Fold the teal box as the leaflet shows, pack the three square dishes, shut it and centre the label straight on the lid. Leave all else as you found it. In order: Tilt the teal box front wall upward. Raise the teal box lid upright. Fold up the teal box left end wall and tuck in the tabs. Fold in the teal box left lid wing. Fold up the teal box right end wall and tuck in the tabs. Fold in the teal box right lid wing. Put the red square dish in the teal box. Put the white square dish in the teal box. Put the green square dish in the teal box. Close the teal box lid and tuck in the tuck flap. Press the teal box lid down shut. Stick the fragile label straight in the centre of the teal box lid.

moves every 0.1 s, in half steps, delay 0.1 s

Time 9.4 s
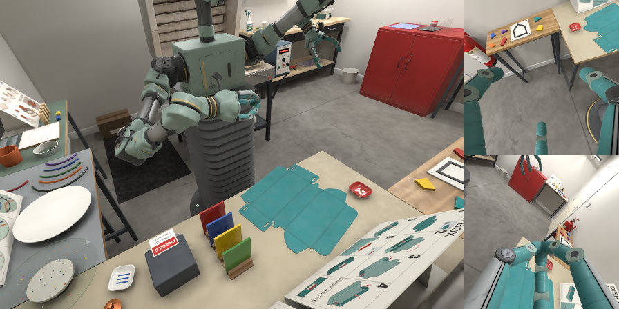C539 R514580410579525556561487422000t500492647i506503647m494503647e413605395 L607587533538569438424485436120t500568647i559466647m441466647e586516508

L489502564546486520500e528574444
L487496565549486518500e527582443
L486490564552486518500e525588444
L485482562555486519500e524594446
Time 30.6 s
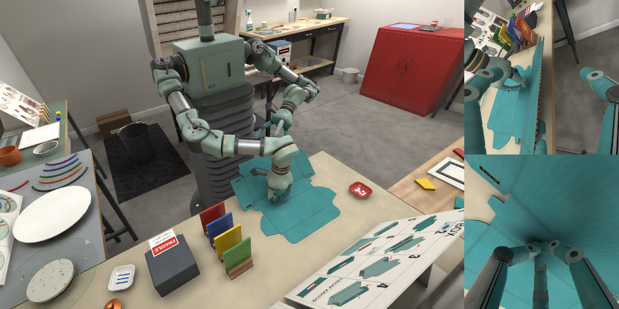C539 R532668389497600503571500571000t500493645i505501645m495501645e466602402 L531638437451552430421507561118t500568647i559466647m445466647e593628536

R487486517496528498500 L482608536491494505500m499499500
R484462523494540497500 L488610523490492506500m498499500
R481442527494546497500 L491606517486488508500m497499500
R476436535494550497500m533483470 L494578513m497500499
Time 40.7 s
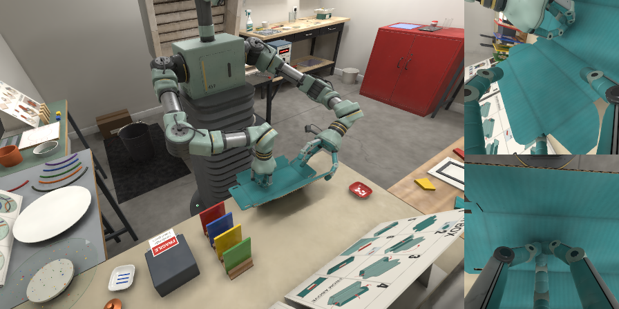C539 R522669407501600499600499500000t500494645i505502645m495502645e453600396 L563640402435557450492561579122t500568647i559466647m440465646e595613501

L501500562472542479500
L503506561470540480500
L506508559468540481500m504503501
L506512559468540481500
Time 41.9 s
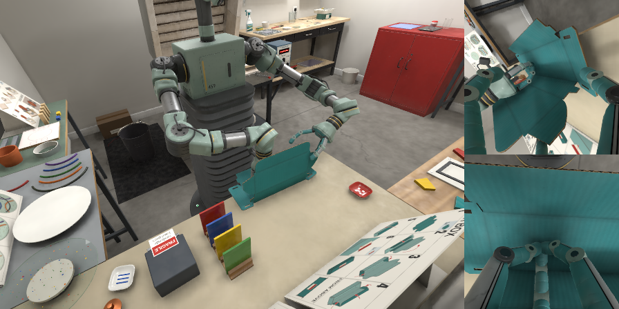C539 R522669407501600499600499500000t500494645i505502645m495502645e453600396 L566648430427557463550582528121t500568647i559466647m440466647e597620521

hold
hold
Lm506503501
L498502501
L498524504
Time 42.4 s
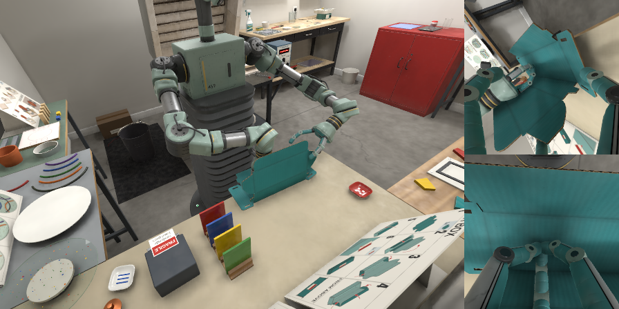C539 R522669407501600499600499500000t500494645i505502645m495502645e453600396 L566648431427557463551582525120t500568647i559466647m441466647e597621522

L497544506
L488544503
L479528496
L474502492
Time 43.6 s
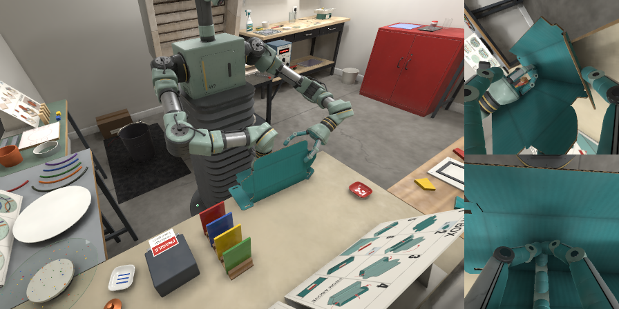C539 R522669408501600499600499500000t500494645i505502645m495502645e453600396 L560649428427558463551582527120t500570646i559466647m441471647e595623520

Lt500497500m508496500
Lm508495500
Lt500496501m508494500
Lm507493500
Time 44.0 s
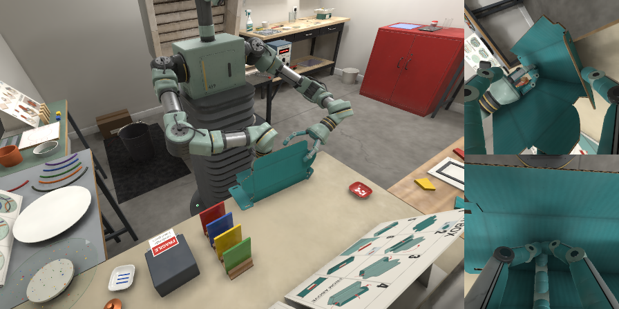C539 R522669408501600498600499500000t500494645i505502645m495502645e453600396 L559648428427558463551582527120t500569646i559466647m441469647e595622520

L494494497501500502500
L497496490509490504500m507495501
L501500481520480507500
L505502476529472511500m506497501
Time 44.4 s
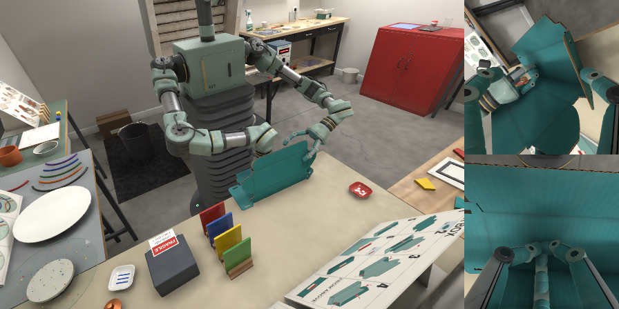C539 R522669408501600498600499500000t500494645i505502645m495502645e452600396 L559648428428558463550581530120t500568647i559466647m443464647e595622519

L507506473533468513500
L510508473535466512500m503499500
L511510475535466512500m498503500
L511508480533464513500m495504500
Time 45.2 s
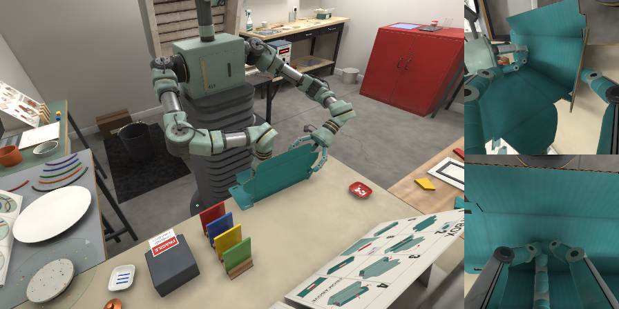C539 R522669408501600499600499500000t500494645i505502645m495502645e453600396 L564651422434562458521569570119t500567647i559466647m442466647e597619516

L513508502529458513500t500499500
L514510504528460516500
L515512505528460516500t500500501
L515512505530460515500t500501500
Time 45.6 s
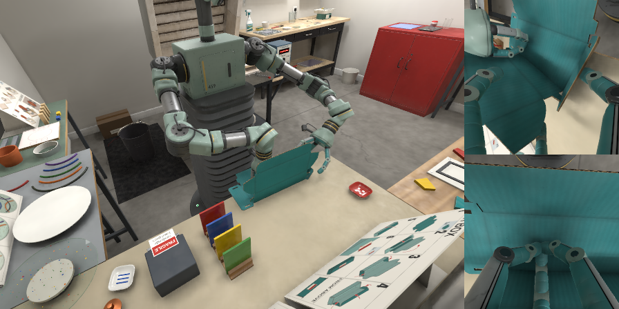C539 R522669408501600499600499500000t500494645i505502645m495502645e453600396 L566653422439564454499558581119t500566647i559466647m442466647e598618519

L509516511529462513500
L483528538521476509500
L455538570509494504500
L433536599497510495500t500501500
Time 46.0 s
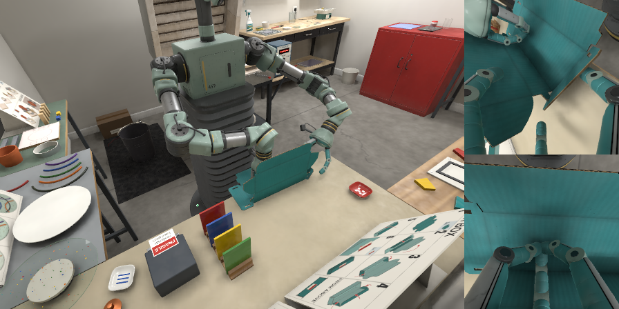C539 R522669408501600499600499500000t500494645i505502645m495502645e453600396 L567656425443567452481546587120t500567647i559466647m442466647e599616522

L428522607487516489500
L440508579486500487500
L451500540491478492500
L463496508495460496500
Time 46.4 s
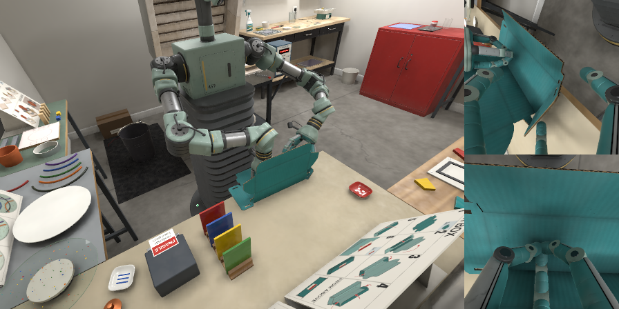C539 R522669408501600499600499500000t500494645i505502645m495502645e453600396 L557660439444567451486551585120t500568647i559466647m442466647e600618536

L468494489499452498500
L475492477502448503500
L484490468502448508500
L491486461506450515500
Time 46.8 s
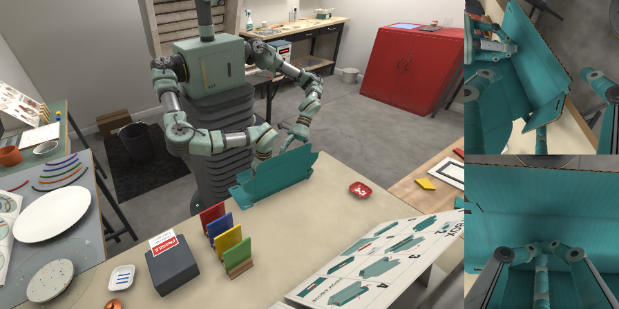C539 R522669408501600499600499500000t500494645i505502645m495502645e453600396 L553660438459567439466551579120t500568647i559466647m442466647e598620541

L496484458508452518500
L499482459510452522500
L500482461511452523500t500499500m500500499
L500482463509450523500
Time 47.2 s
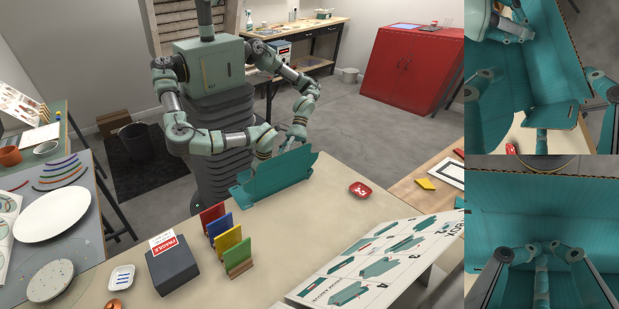C539 R522669408501600499600499500000t500494645i505502645m495502645e453600396 L553658432468567433445545571122t500570647i559466647m441466647e595625537

L501484465507452519500t500497500
L500486468504462511500
L502488471499476503500t500494501
L501490478t500492502m501500501
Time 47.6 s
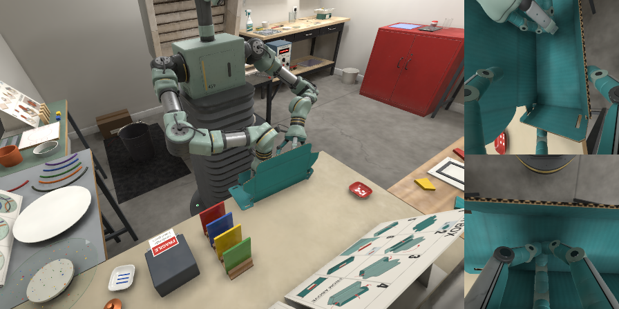C539 R522669408501600499600499500000t500494645i505502645m495502645e453600396 L554656427479567429425535556124t500573645i559466647m440466646e592629533

Lt500491502
Lt500490502
Lt500490502
Lt500490502m503499501
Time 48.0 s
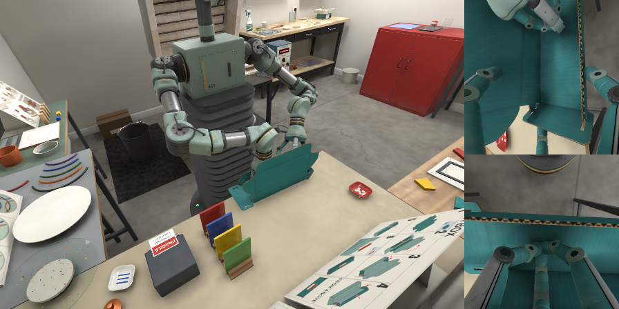C539 R522669408501600499600499500000t500494645i505502645m495502645e453600396 L554656426481567428423536554123t500571646i559466647m439466646e591630531

Lt500494501i496502501m506502501
L498496492t500492501i491505501m511505501
Lt500490501i488507501m514507501
L500496488t500491502i492505501m511505502
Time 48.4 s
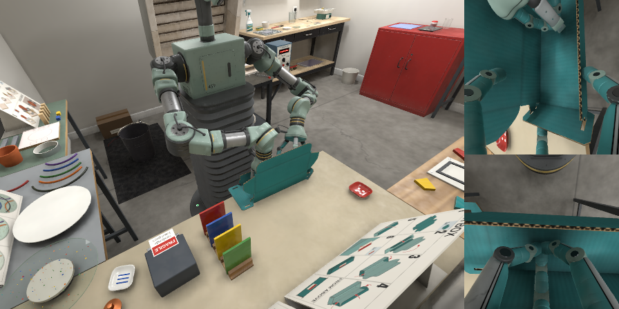C539 R522669408501600499600499500000t500494645i505502645m495502645e453600396 L554656426482567428423536553117t500570646i554469647m441467647e591630531

L501496486t500494501i499500500m507503501
L501496486t500496501i504498500m503501501
L499498487t500497501i506497500m501499501
Li505497499m501498500
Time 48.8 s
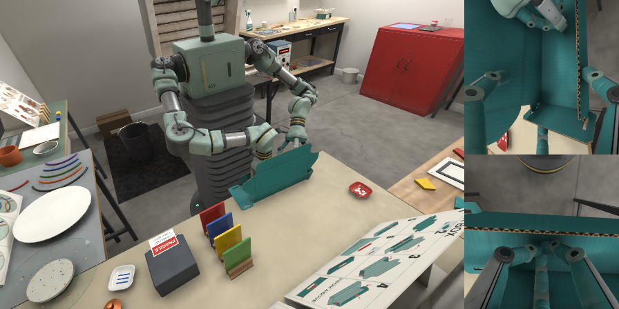C539 R522669407501600499600499500000t500494645i505502645m495502645e453600396 L555655425482567428423536553114t500570646i551471648m442469647e591630530

Lt500497501i504497500m500498500
hold
Li502498500
L496498493t500497501m500499500
L491498492i502499499
L482496489
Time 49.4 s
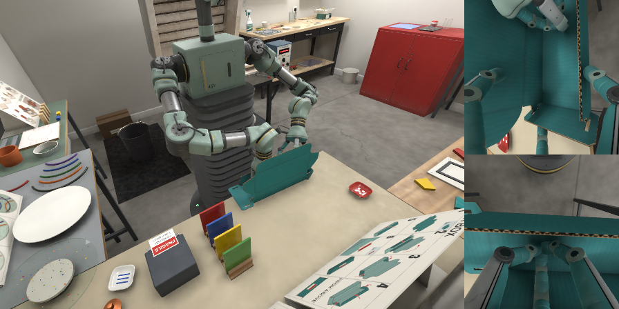C539 R522669407501600499600499500000t500494645i505502645m495502645e453600396 L555655424481567428423536553121t500572646i556467648m440467647e591630530

L476496486t500494501i498502500m503501500
L471496487t500492501i495503501m506503501
L469496486t500491501i494504501m510505502
L464496486t500492501
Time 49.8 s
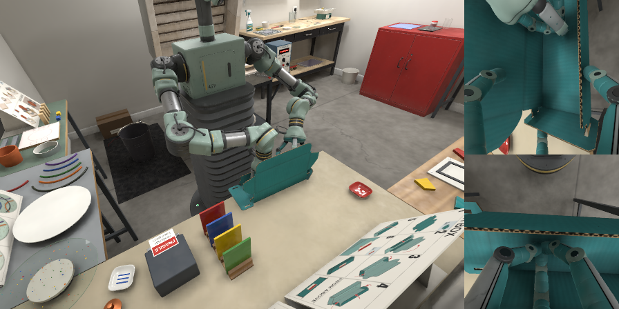C539 R522669407501600499600499500000t500494645i505502645m495502645e453600396 L553655423482567428423536553123t500572646i555468647m437465646e590631528

L461496485t500494501i498501500m510506502
L461496485i501499500m507506502
L462496487t500496501i503498500m504506502
L461496488499500503500t500497501i504498500m506506502
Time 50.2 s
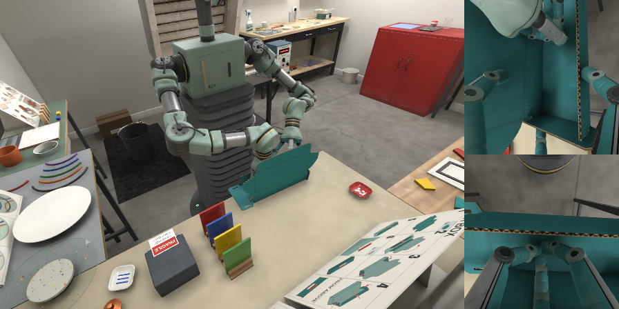C539 R522669407501600499600499500000t500494645i505502645m495502645e453600396 L548655422483567428423537553120t500569646i552470648m437462645e588633525

L466498490t500498500i503498499m508507502
Lm512508503
Lt500497501i497502500m518512505
Lt500496501i495503501m522514506
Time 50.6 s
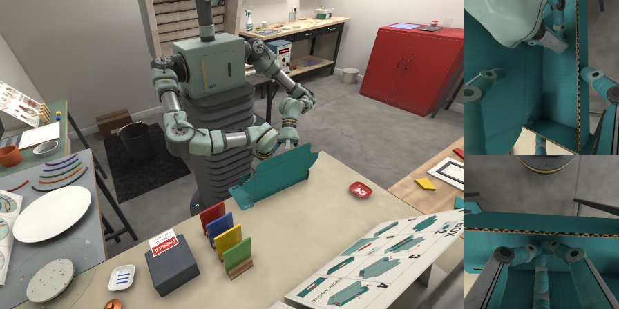C539 R522669407501600499600499500000t500494645i505502645m495502645e453600396 L546654421484567428423537552128t500569646i555468647m429457642e586635522

hold
hold
hold
hold
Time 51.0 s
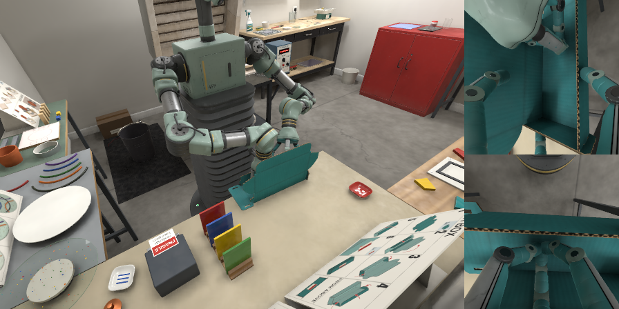C539 R522669407501600499600499500000t500494645i505502645m495502645e453600396 L546654421484567428423537552123t500568647i551471648m431458643e586635522

L514498524499518503500
L545496550499534503500
L569490564500548500500m519513505
L582482561500554500500t500496500i499501499m512510502
L583474544498556501500t500503499i508495498m496499499
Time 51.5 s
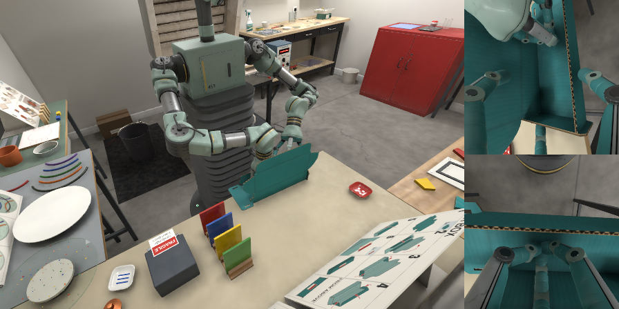C539 R522669407501600499600499500000t500494644i505502645m495502645e453600396 L550654426474568431430537562109t500565647i551471648m445467647e593628530

L579470524498554501500
L571466503498554501500m493496499
L550470494498540501500t500501500
hold
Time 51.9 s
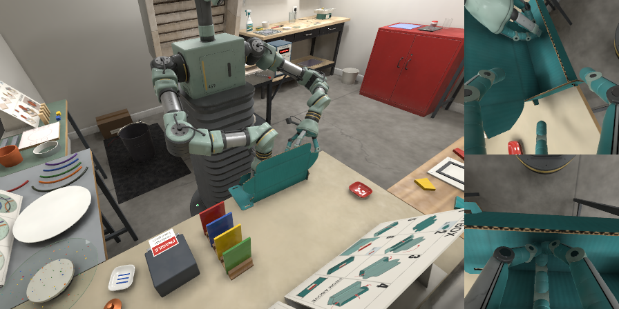C539 R522669407501600499600499500000t500494645i505502645m495502645e453600396 L560651432458567439448537577117t500568646i557467647m443467647e601615536

Li501500500
hold
hold
hold
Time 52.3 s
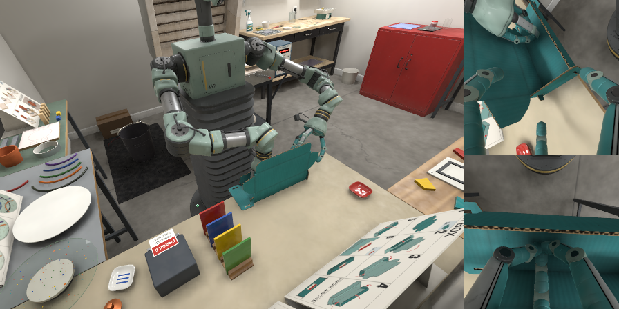C539 R522669407501600499600499500000t500494645i505502645m495502645e453600396 L565648432449567445459537583120t500568646i558466646m441466647e602612533

R497498499500500500500
hold
hold
hold
hold
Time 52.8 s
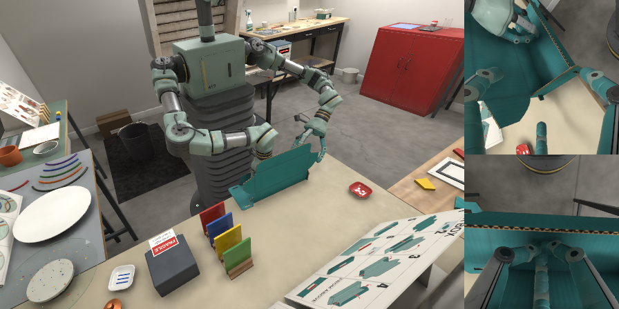C539 R522669407501600499600499500000t500493645i506502645m496502645e453599396 L565649431449567446459537583120t500568646i559466646m441466647e602612533

R493514504500500500500 L505490501500508500500
R490528506501500502500 L515482494500516500500
R489530504 L531468473499530498500
R489530504 L533456453499540498500
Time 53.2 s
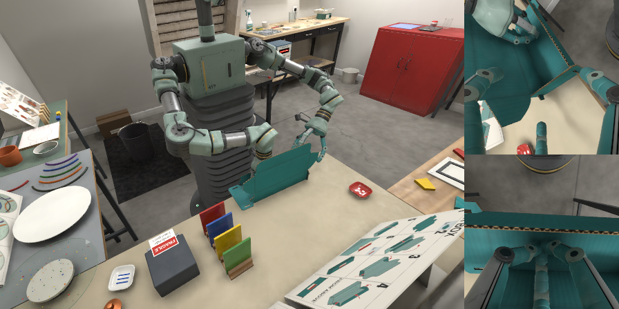C539 R522669407501600499600499500000t500493645i505502645m496502645e453600396 L566648432448567447461537585120t500568646i559466646m441466647e603612533

L501444446500534500500
L459440454
L438452481
L441470506
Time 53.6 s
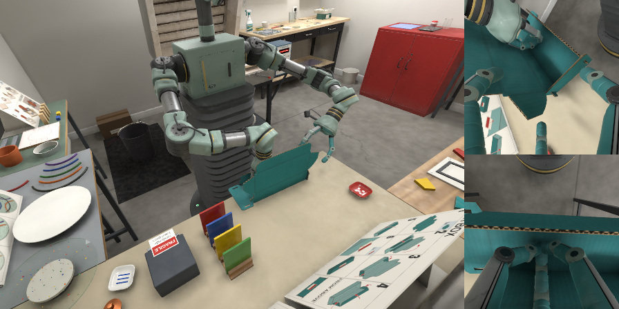C539 R522669407501600499600499500000t500494645i505502645m496502645e452600396 L568640425439567457477537590120t500568646i559466646m441466647e603609520

L458486527
L470496536
L469498534
L464498530
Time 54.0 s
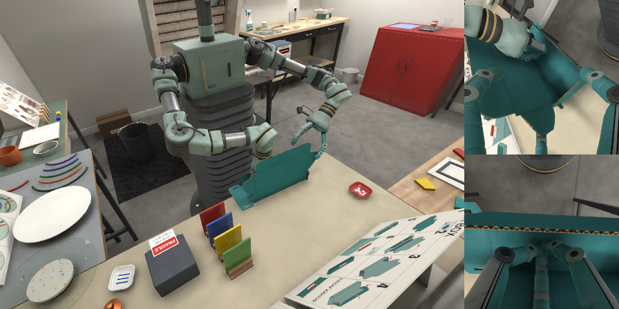C539 R522669407501600499600499500000t500494645i505502645m496502645e453600396 L560637427439567457478537590121t500568646i559466646m440464646e603608521

L456498521m503503501
L451498512m505505501
L450498501m507506502
L448498491m508505502
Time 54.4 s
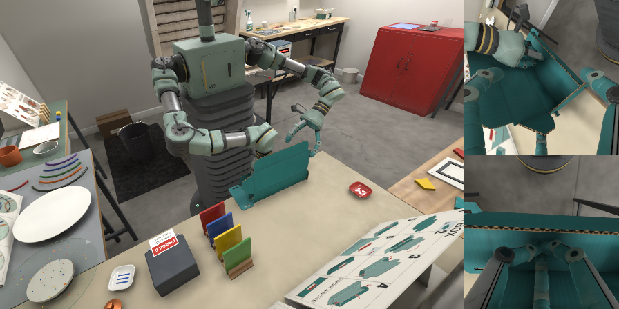C539 R522669407501600499600499500000t500494645i505502645m496502645e453600396 L555637431440567457477537590124t500568646i559466646m436463645e604608524

L452500481m509505502
L457500474m510505502
L468500477m511504502
L480498486
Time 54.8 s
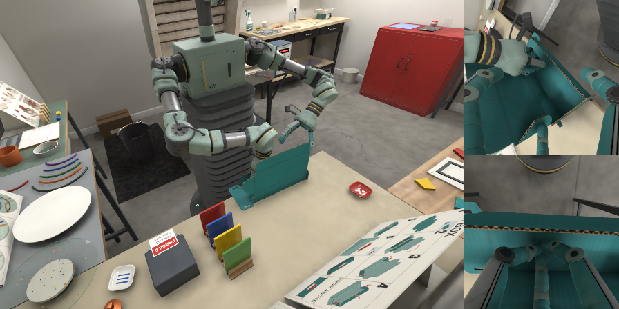C539 R522669407501600499600499500000t500494645i505502645m496502645e452600396 L549637430440567457477537590122t500568646i559466646m437466646e603609521

L487498510m506500501
L489498532m504498501
L487498549m502498500
L487498554m500497500
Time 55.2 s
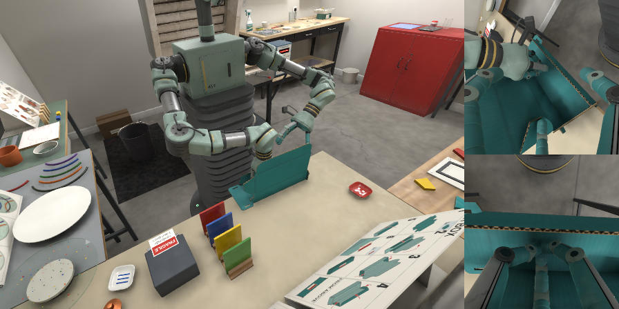C539 R522669407501600499600499500000t500494645i505502645m496502645e453600396 L546637429439567457477537590116t500568647i559466646m446469647e602610520

L491498540m498497500
L493500525m496498499
Lm495499499
hold
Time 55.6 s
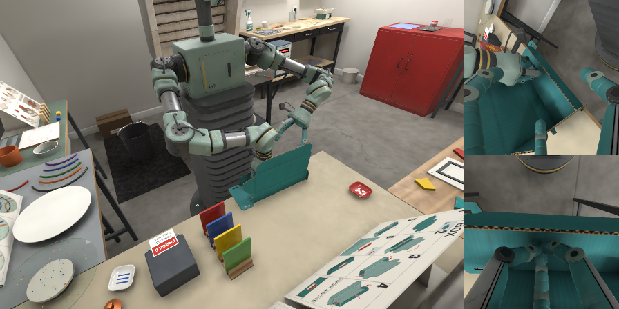C539 R522669407501600499600499500000t500494645i505502645m496502645e453600396 L545637437439567457478537590118t500568647i559466646m445466647e604609527

hold
hold
R489504509 L499502494511498491500
R490478510 L501506490522494482500
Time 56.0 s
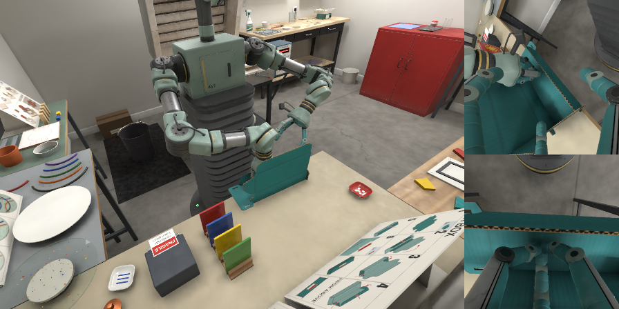C539 R522669407501600499600499500000t500494645i505502645m496502645e453600396 L545637437439567457478537590120t500568647i559466646m442466647e604609527

R490452515 L501508486532490475500
R493424516503498498500 L499508487537488472500
R492396526508498486500t500515490i478489482m522488482 L497508488538486471500
R483388535513496474500t500495498i500501496m499501496 L495510484537486469500
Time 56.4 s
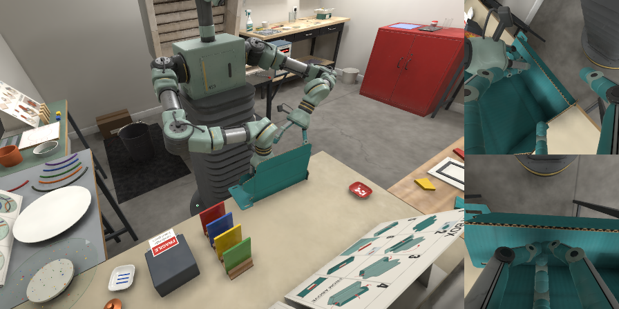C539 R521664409500600500600500500000t500493645i506502645m496502646e452596395 L545639435448578465477527594120t500568647i559466646m442466647e604605519

R460406530516494463500t500483501i517511501m482510501 L489516477535484468500
R436438517514492457500t500481502i518512502m481511502e358524483 L482520464531482466500
R413468502512490454500t500484503m484510503 L475524457528478465500
R403486496510490453500t500493501 L471524454527478463500
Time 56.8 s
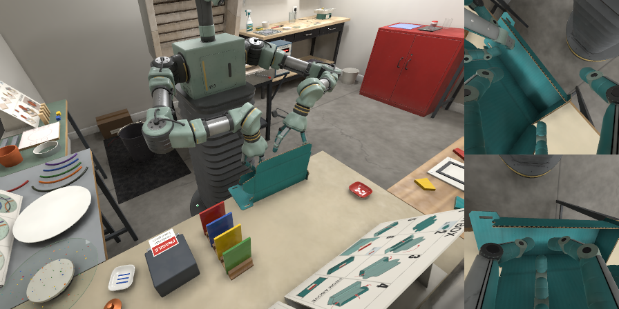C539 R516649414519598508598481503029t500476646i520511646m481511646e440591391 L545642432466592479472511595120t500568647i559466646m442466647e603598505

R398492495510490453500m497502500 L469526455527478463500
R399496496510488453500 L470526457527478463500e436470382
R407510499507490452500 L470526457526478464500e428470384
R417526500502490452500 L473532458524480465500
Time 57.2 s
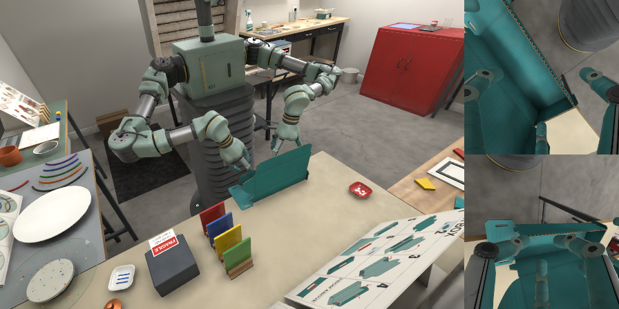C539 R501648413542590515590457506039t500472647i524514647m476514647e411600393 L541647424486599490462504592120t500568647i559466646m442466647e595592487

R430546503498492453500 L480558458517484474500
R440558505495492452500 L488584463512490484500
R447568508493494453500 L495590475
R451574508492494454500 L500578488
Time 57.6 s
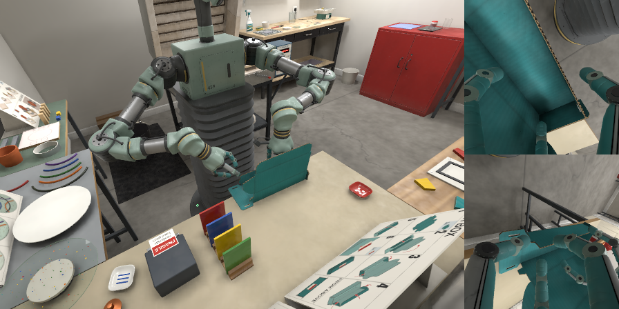C539 R491655413562576517576436510039t500472647i524514647m476514647e386607405 L538656418500600500455500589120t500568647i559466646m442466647e585591473

R469584502493498465500 L502562496
R490588490 L503554501
R517568465 L501552502
R536540442 L501550502
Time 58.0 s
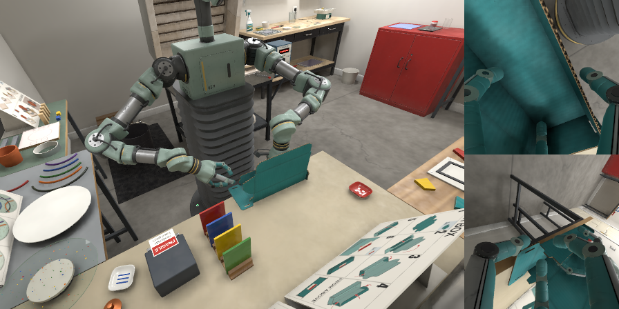C539 R487667412575564516563423513039t500472647i524514647m476514647e375613415 L538667417500600500454500589120t500568647i559466646m442466647e581598472

R534514448 L501536502
R524502465
Li501499501
Lm502498501
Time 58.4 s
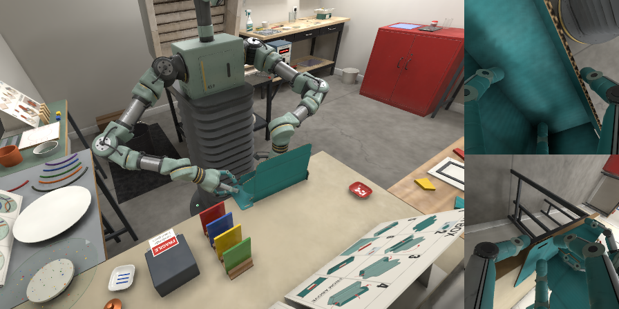C539 R491670405575564516562423513039t500472647i524514647m476514647e380616413 L538669416501600497454503589120t500568647i558467646m440467646e581601472

Li501498501
Lm503497502
hold
Li502497501
R502500499
R503500498 Lm504496502
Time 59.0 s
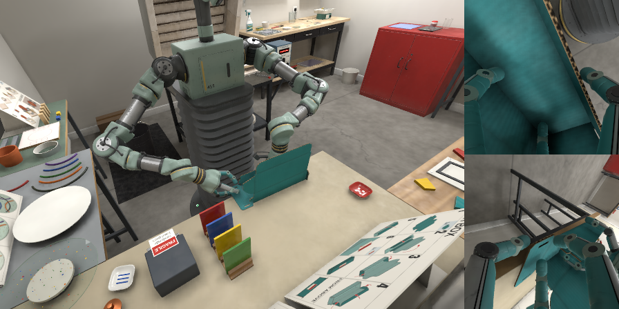C539 R491670405575564516562423513039t500472647i524514647m476514647e381617413 L538669416501600497454504589120t500568647i558467646m440467646e581601472

hold
Li503496501
hold
R503500501 Lm504495501
hold
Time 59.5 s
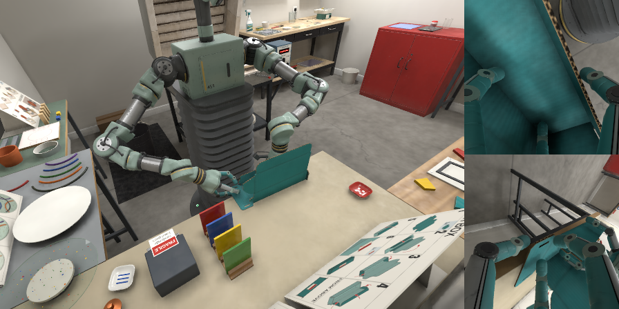C539 R491671404575564516562423513039t500472647i524514647m476514647e381617413 L538669416501600497454504589119t500568647i558467647m440467647e581601472

Li503495500m505495501
R503492501
R503476501
R504462500503500501500 Lm505494501
R508454498508502502500 Li504495500
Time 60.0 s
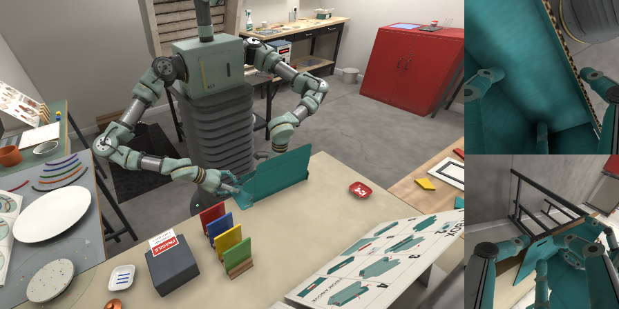C539 R491669405575564516562423513039t500472647i524514647m476514647e381617413 L538669416501600497454504589120t500568647i558467647m440467647e581601472

R513452495519504501500
R519454489529508502500 Li504495500
R524458486529508502500
R533460485522506501500t500503499 Li504495499m505494501
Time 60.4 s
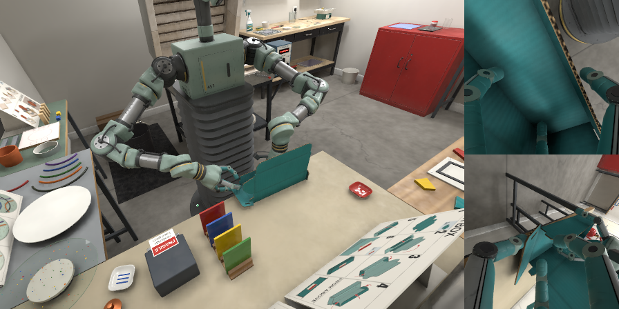C539 R493662404575563520563423504041t500469648i524514647m476514647e382614411 L538669416501600497454504589120t500568647i559466647m441466647e581601472

R539466487 Li504495499
R544470488504502500500t500505498
R546478492
R546486496t500505498
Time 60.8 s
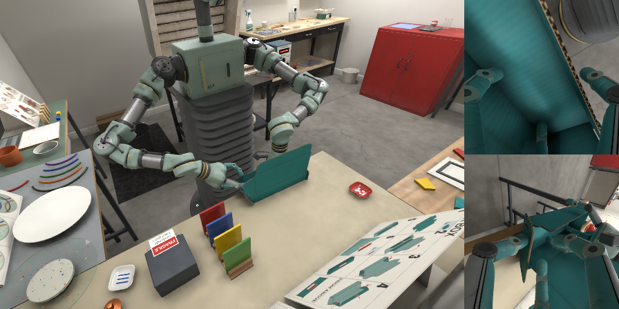C539 R498657402575562523564423497041t500470647i524514647m476514647e386613407 L538669416502600497454504589120t500568647i559466647m441466647e581601472

R545492502
R544496504
R538496506 Li504496500
R531498505
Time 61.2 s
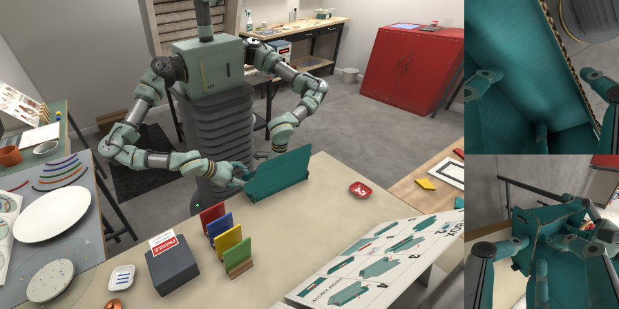C539 R504656402575562523564423498041t500470646i524514647m476514647e392614405 L538669416502600497454504589121t500568647i558465646m440465647e581601472

Rt500506500 Lm506496501
Rt500508500 Li506498500m507498501
Li507499499m508500501
Rt500509499 Lm509502501
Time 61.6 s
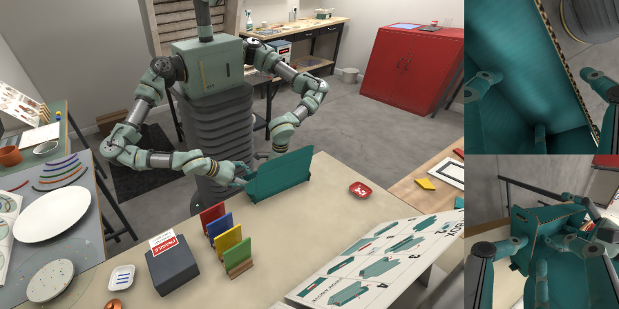C539 R505656401574563522565424498042t500469647i524514647m476514647e394614404 L538669416501600496454504589123t500568646i557463647m439461646e581602473

Rt500509498 Li507500500
Rt500509498 Li507501500m509503502
Rt500510498 Li508501500m509504502
R501494497t500510498 Lm510505503
R472484479 Li508501500m510506503
R445472460499500494500t500511498 Li508501500m510506503
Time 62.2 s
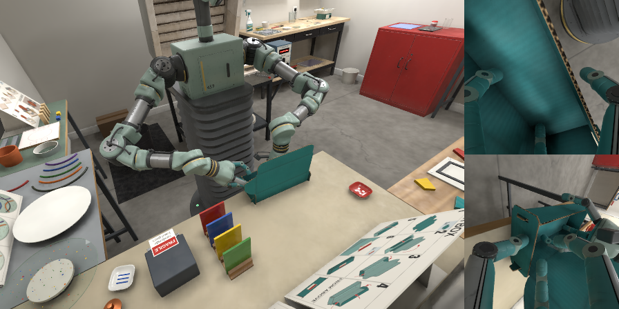C539 R505656401574563523565424498041t500470647i524514647m476514647e394613404 L539669416501600496454504588122t500568646i558465646m440462646e582602473

R423464447494500497500t500508498 Li507501500m510506503
R422462441484498500500t500497500 Li505501500m509506503
R437462439472498504500t500493501 Lm508507503
R471464431469500506500t500493501 Li502501500
